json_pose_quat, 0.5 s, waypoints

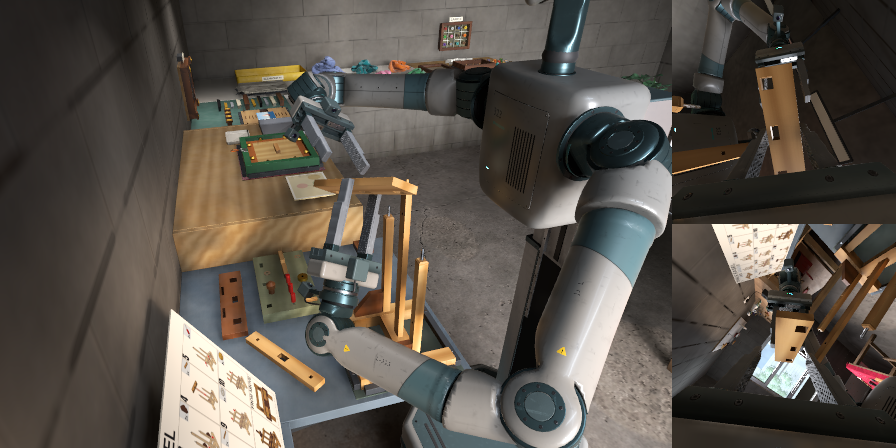R 495 6 437, -7 96 -28, -85 -20 -48, 82. L 486 82 405, -37 -51 77, 83 19 53, 58. Base. Camera 704 771 759, -21 -84 -50, -97 26 -3
{"right": {"position": [0.495, 0.006, 0.437], "rotation": [0.508, -0.707, 0.373, 0.319], "gripper": 0.082}, "left": {"position": [0.486, 0.082, 0.405], "rotation": [0.772, 0.337, -0.007, -0.539], "gripper": 0.058}, "base": [0.000, 0.000, 0.000]}

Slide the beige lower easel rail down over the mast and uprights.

{"right": {"position": [0.495, 0.007, 0.437], "rotation": [0.509, -0.707, 0.374, 0.319]}, "left": {"position": [0.483, 0.082, 0.411], "rotation": [0.778, 0.316, -0.008, -0.543], "gripper": 0.047}, "base": [-0.001, -0.001, -0.001]}
